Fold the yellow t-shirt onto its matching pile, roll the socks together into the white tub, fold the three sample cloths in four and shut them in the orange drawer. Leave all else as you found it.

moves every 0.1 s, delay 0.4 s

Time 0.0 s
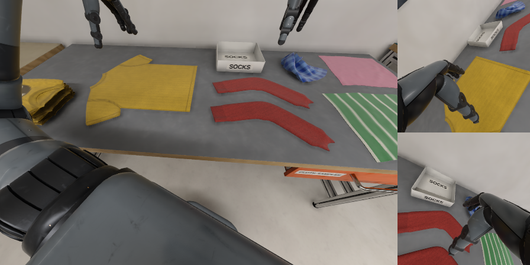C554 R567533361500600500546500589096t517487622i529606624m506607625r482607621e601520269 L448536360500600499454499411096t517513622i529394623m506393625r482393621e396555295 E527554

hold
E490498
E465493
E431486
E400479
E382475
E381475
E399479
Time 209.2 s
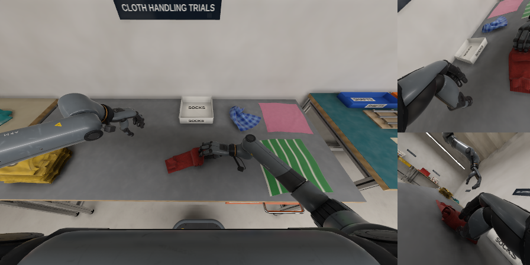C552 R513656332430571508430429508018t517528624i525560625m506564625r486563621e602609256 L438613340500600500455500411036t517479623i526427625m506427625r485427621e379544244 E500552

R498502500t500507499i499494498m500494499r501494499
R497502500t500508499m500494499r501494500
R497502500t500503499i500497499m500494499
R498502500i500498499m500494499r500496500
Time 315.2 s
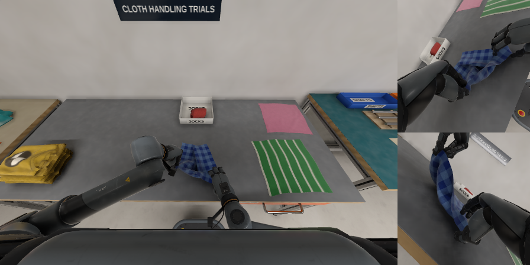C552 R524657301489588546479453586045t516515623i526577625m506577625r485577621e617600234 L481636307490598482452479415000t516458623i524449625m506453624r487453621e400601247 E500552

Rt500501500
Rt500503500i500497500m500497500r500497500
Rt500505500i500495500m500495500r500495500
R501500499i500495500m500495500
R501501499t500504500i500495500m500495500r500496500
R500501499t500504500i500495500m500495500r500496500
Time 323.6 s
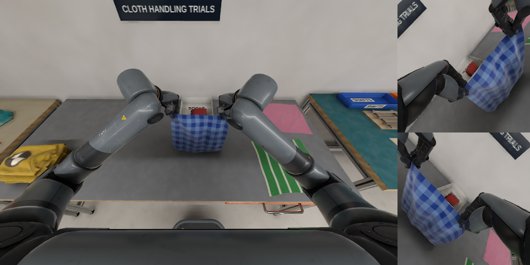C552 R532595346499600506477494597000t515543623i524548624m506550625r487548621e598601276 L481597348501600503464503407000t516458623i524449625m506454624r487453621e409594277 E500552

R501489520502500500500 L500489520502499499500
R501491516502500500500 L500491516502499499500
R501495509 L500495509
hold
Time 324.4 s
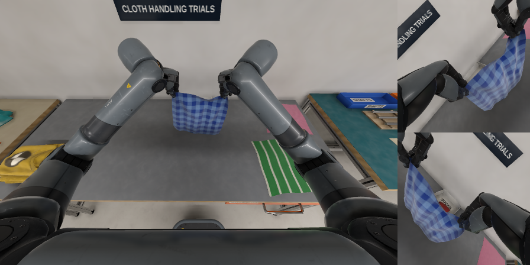C552 R533584364498600509477491597000t515543623i524548624m506550625r487548621e594592288 L481586366503600508467508406000t516458623i524449625m506454624r487453621e415587288 E500552

hold
hold
hold
hold
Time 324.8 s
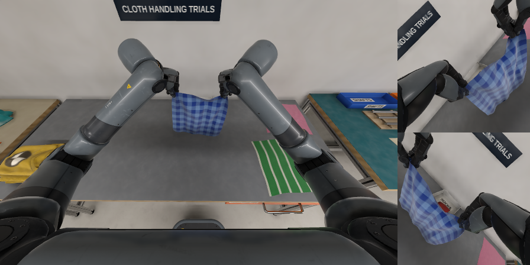C552 R533584364498600509477491597000t515543623i524548624m506550625r487548621e594592288 L481586366503600509467509406000t516458623i524449625m506454624r487453621e415588288 E500552

hold
hold
hold
hold
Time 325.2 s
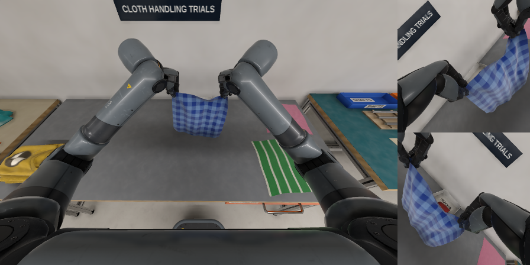C552 R533584364498600509477491597000t515543623i524548624m506550625r487548621e594592288 L482586366503600509467509406000t516458623i524449625m506454624r487453621e415588288 E500552

hold
hold
hold
hold
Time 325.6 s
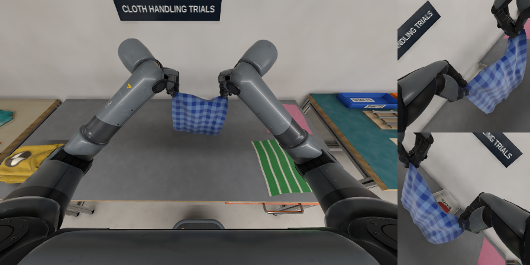C552 R533584364498600509477491597000t515543623i524548624m506550625r487548621e594592288 L482586366503600509467509406000t516458623i524449625m506454624r487453621e415588288 E500552

hold
hold
hold
hold
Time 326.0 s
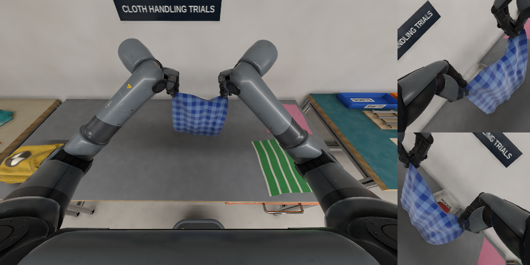C552 R533584364498600509477491597000t515543623i524548624m506550625r487548621e594592288 L482586366503600509467509406000t516458623i524449625m506454624r487453621e415588288 E500552

hold
hold
hold
hold
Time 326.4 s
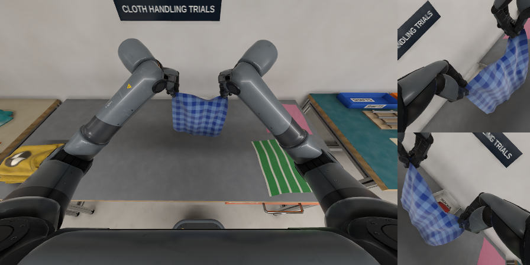C552 R533584364498600509477491597000t515543623i524548624m506550625r487548621e594592288 L482586366503600509467509406000t516458623i524449625m506454624r487453621e415588288 E500552

hold
hold
hold
R502501507501500500500 L500501507
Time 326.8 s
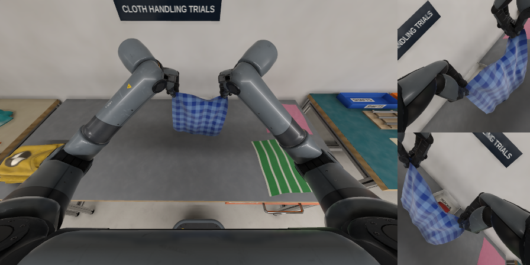C552 R533584364498600509477491597000t515543623i524548624m506550625r487548621e594592288 L482586366503600509467509406000t516458623i524449625m506454624r487453621e415588288 E500552

R503502514502500501500 L500502514501499499500
R504504518502501501500 L500504517502498499500
R504506518502501501500 L499506518503498499500
R504508515 L499507516503499499500
R503509512502500500500 L500508512503499499500
R502510508502501500500 L500511508
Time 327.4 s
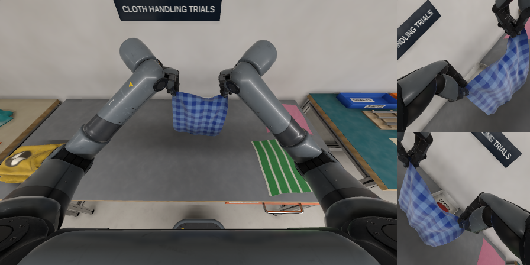C552 R533584367498599510477489597000t515543623i524548624m506550625r487548621e594592289 L482586369503600509467510406000t516458623i524449625m506454624r487453621e416587289 E500552

R502513504 L500513504501498500500
R501517499501501500500 L500517499
R500521495500501500500 L500521495
R499521492500501500500 L499522493500499500500
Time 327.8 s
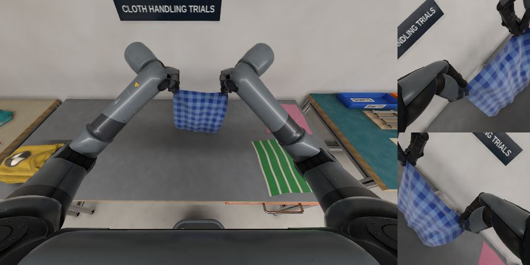C552 R535587374497599513478487597000t515543623i524548624m506550625r487548621e593592288 L481589375504599513469513406000t516459623i524449625m506454624r487453621e417588289 E500552

R499521491500501500500 L499521492
R500520489500501500500 L500520489500499500500
R500519487 L500518486
R500517483499501500500 L499517484499499500500
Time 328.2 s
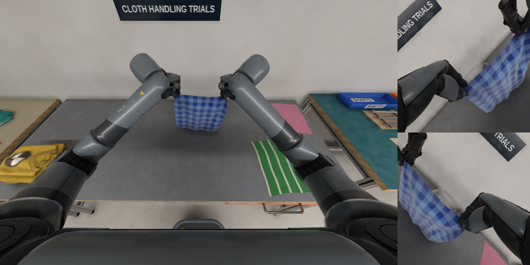C552 R535595374497599513479486597000t515543623i524548624m506550625r487548621e594595285 L481597376504599513471514405000t516459623i524449625m506454624r487453621e417591287 E500552

R499516481 L499517481
R499516479498500500500e507506484 L499516479498500501500
R499516477498500500500e508506484 L500516478498500501500
R500515477498500499500 L500515478498499501500
